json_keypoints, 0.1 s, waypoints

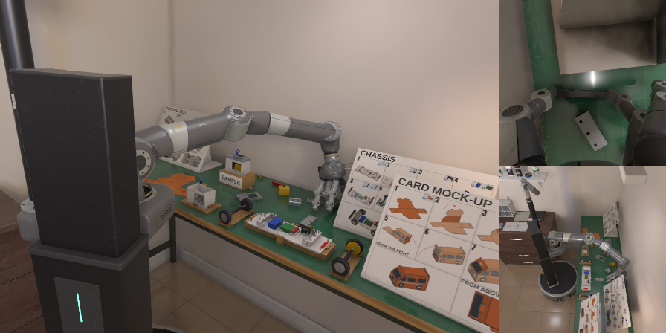R 526 -625 24, -17 -25 -95, -84 54 1, 90, tips 0 -60 176, 30 119 161, 0 53 178, -30 119 161. Base. Camera -641 -450 539, 93 15 -33, 19 -98 7
{"arm": {"points": [546.6, -594.7, 137.9, 571.7, -654.7, 23.1, 479.6, -594.9, 24.2], "thumb": [0.0, -60.4, 175.6], "index": [30.3, 119.2, 161.4], "middle": [0.0, 52.8, 177.9], "ring": [-30.3, 119.4, 161.4]}, "base": [0.0, 0.0, 0.000]}

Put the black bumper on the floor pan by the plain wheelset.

{"arm": {"points": [546.9, -594.9, 138.9, 565.8, -651.0, 24.1, 485.5, -598.7, 25.3], "thumb": [0.0, -53.4, 175.7], "index": [30.3, 108.9, 168.6], "middle": [0.0, 43.9, 177.4], "ring": [-30.3, 109.0, 168.6]}, "base": [0.0, 0.0, -0.001]}
